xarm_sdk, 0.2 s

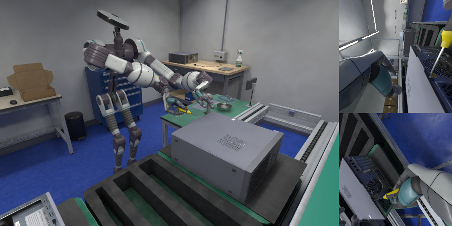R 808 -31 1013, 97 19 -12, -5 -34 -94, 7, tips 23 38 153, 25 75 155, 9 56 79. L 1013 -58 1109, 83 -30 -48, 15 93 -32, 24, tips 21 -27 153, 22 -89 155, 9 -54 93. Base. Camera 1519 -888 1496, -63 66 -41, 72 69 -1
right.set_servo_cartesian([807.9, -31.2, 1012.5, -97.3, -18.9, -76.4])
right.set_gripper_position(53)
right.move_thumb(22.8, 37.7, 152.8)
right.move_index(24.9, 74.9, 154.6)
right.move_middle(9.1, 56.1, 78.7)
left.set_servo_cartesian([1012.6, -58.0, 1109.1, -145.7, 54.8, -160.1])
left.set_gripper_position(171)
left.move_thumb(21.3, -27.3, 153.3)
left.move_index(22.0, -88.8, 154.7)
left.move_middle(8.7, -54.4, 92.9)
base.move(0.0, 0.0, 0.0)

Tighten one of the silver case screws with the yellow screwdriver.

right.set_servo_cartesian([808.5, -31.2, 1012.0, -97.3, -18.9, -76.4])
right.set_gripper_position(0)
right.move_thumb(25.3, 59.7, 145.8)
right.move_index(27.8, 53.8, 146.7)
right.move_middle(9.1, 56.1, 78.8)
left.set_servo_cartesian([1012.7, -58.0, 1108.8, -145.7, 54.7, -160.0])
left.set_gripper_position(169)
left.move_thumb(21.5, -27.6, 153.4)
left.move_index(21.8, -88.7, 154.7)
left.move_middle(8.6, -54.0, 92.7)
base.move(0.0, 0.1, 0.0)
